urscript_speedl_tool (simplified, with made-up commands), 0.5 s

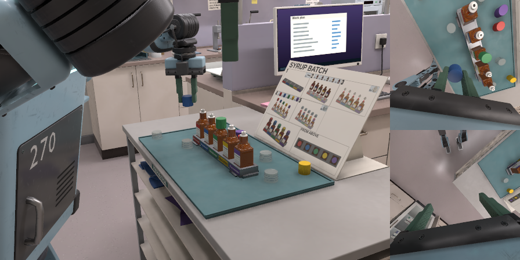R 49 56 554, 0 100 0, 9 0 100, 110. L -35 253 1085, 1 100 0, 97 -1 -22, 30. Base. Camera 457, -2 31 95, 100 5 0

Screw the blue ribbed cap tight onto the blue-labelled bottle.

right: speedl(in_tool([0.000, 0.000, 0.000, 0.00, 0.00, 0.00]), a=5)
right: rq_move(0)
left: speedl(in_tool([0.132, 0.085, -0.020, 0.00, 0.00, -1.74]), a=5)
left: rq_move(209)
set_base([0.000, 0.000, 0.000])
